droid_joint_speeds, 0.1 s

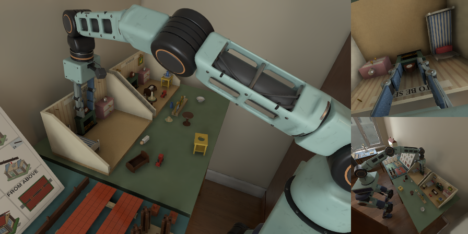R joints -22 68 -38 41 37 74 -24, 729 127 106, 9 3 -100, -36 93 0, 40. Torso joints 319. Base. Camera 103 436 557, 50 -65 -58, -74 -66 10

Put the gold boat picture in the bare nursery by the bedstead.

[0.00, -0.03, 0.00, -0.03, -0.01, 0.05, 0.01, 0.71, 0.001, 0.000, 0.000, 0.00]
